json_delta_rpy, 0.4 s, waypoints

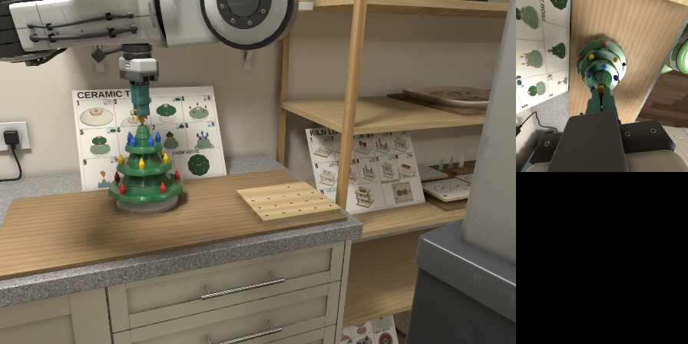R 823 14 253, 0 -1 -100, -98 -21 0, 8. Base. Camera -157 291 450, 80 -50 -34, -52 -85 2

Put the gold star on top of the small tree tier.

{"arm": {"position": {"x": -0.1, "y": -0.3, "z": -9.8}, "grip": 0.05}, "base": {"forward": 0.2, "left": 0.1, "turn_left": 0.0}}
